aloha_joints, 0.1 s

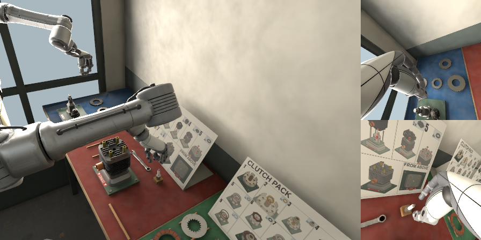R joints 100 33 -113 96 -112 75 -48, 600 -105 976, 0 0 -100, 75 -66 0, 19, tips 14 26 134, 17 75 135, 7 47 80, -11 43 71. L joints 87 105 -84 122 -110 69 -107, 504 438 1169, 0 0 -100, -87 -50 0, 0, tips 19 -45 122, 20 -58 124, 7 -47 74, -11 -45 65. Torso joints 823. Base. Camera 155 -748 1757, 53 62 -58, 80 -59 11
[1.515, 1.826, -1.458, 2.128, -1.918, 1.201, -1.864, 0.00, 0.019, -0.045, 0.122, 0.020, -0.058, 0.124, 0.007, -0.047, 0.074, -0.011, -0.045, 0.065, 1.737, 0.572, -1.964, 1.680, -1.951, 1.302, -0.831, 0.18, 0.014, 0.026, 0.134, 0.017, 0.075, 0.135, 0.007, 0.047, 0.080, -0.011, 0.043, 0.071, 0.823, 0.000, 0.000, 0.000]

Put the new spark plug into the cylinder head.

[1.514, 1.826, -1.459, 2.127, -1.918, 1.200, -1.865, 0.00, 0.019, -0.047, 0.122, 0.020, -0.055, 0.123, 0.007, -0.047, 0.074, -0.010, -0.045, 0.066, 1.710, 0.610, -1.998, 1.709, -2.074, 1.184, -0.919, 0.18, 0.015, 0.026, 0.134, 0.017, 0.076, 0.135, 0.007, 0.047, 0.080, -0.011, 0.044, 0.071, 0.823, 0.000, 0.000, 0.000]
